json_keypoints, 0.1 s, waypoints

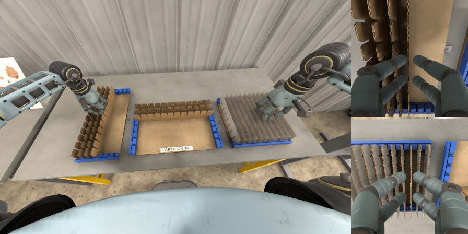R 364 -378 202, 0 0 -100, -1 100 0, 9, tips 19 -12 131, 19 13 131, -19 13 131, -19 -13 131. L 508 351 101, 0 -1 -100, 0 -100 1, 9, tips 19 13 131, 19 -12 131, -19 -13 131, -19 13 131. Base. Head -4 57. Camera 123 -5 592, 54 -4 -84, -7 -100 0
{"right": {"points": [364.4, -378.1, 322.0, 363.9, -392.1, 202.0, 363.7, -363.1, 202.1], "thumb": [18.6, -12.4, 131.4], "index": [18.6, 12.7, 131.0], "middle": [-18.6, 12.7, 131.0], "ring": [-18.6, -12.7, 131.0]}, "left": {"points": [508.0, 351.8, 220.5, 507.6, 336.7, 100.6, 507.8, 365.5, 100.4], "thumb": [18.7, 12.9, 130.6], "index": [18.6, -12.1, 130.8], "middle": [-18.6, -12.7, 131.0], "ring": [-18.6, 12.6, 130.6]}, "base": [0.0, 0.0, 0.000], "head": [-0.070, 0.997]}

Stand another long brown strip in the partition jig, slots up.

{"right": {"points": [363.8, -378.1, 321.9, 363.7, -392.0, 201.9, 363.7, -363.9, 202.0], "thumb": [18.6, -11.7, 130.9], "index": [18.6, 13.5, 131.5], "middle": [-18.6, 13.5, 131.5], "ring": [-18.6, -13.5, 131.5]}, "left": {"points": [508.1, 354.0, 219.3, 508.0, 339.2, 99.3, 507.9, 368.0, 99.2], "thumb": [18.7, 13.4, 130.9], "index": [18.6, -12.4, 130.9], "middle": [-18.6, -13.5, 130.8], "ring": [-18.6, 12.9, 130.7]}, "base": [-0.2, 0.1, 0.000], "head": [-0.085, 0.997]}
